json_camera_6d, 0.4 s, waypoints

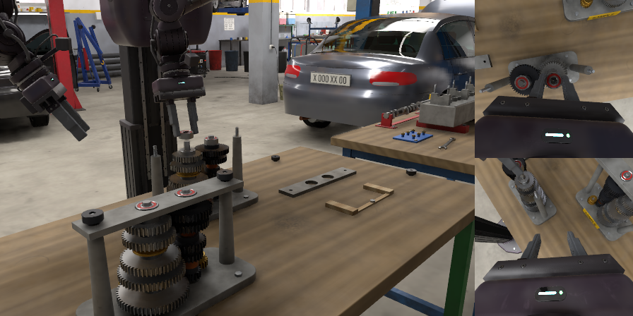R -311 -55 870, 56 74 36, 24 27 -93, 53. L -120 -64 1016, 16 99 3, -87 16 -46, 33. Base. Camera 439, -1 -96 -29
{"right": {"position": [-0.311, -0.055, 0.870], "rotation": [0.791, -0.611, 0.025, 0.240, 0.273, -0.932], "gripper": 0.053}, "left": {"position": [-0.120, -0.064, 1.016], "rotation": [0.460, -0.048, -0.886, -0.873, 0.155, -0.462], "gripper": 0.033}, "base": [0.000, 0.000, 0.000]}

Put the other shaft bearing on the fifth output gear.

{"right": {"position": [-0.311, -0.055, 0.870], "rotation": [0.792, -0.609, 0.028, 0.245, 0.276, -0.929], "gripper": 0.053}, "left": {"position": [-0.119, -0.059, 1.016], "rotation": [0.464, -0.049, -0.885, -0.872, 0.154, -0.465], "gripper": 0.000}, "base": [0.000, 0.000, 0.000]}
